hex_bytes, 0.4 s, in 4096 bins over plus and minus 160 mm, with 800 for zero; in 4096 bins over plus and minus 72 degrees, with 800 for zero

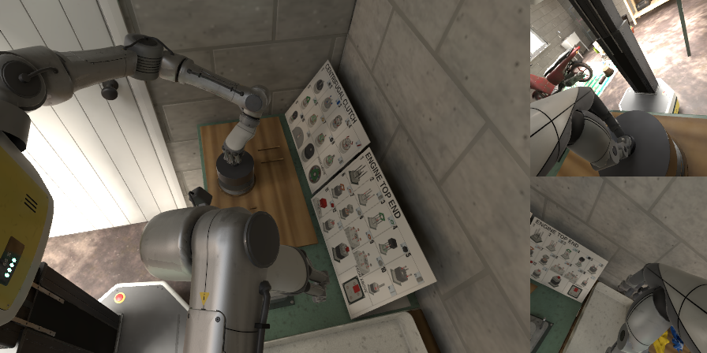R 31 539 168, 0 100 0, 100 0 7, 104, tips 9 -10 133, 25 112 135, 7 113 135, -11 113 131. L -84 902 704, -1 100 0, 59 1 81, 2, tips 16 -37 134, 17 -63 135, 7 -47 70, -11 -45 61. Base. Camera 1041, 2 82 57, 100 -2 0

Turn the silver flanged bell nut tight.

8017FC7FE8008008000008008008008008008008008008008008008008067FB81A7F87FD929FFF7F380D8008008008008017F27F68007EE7FE800800800
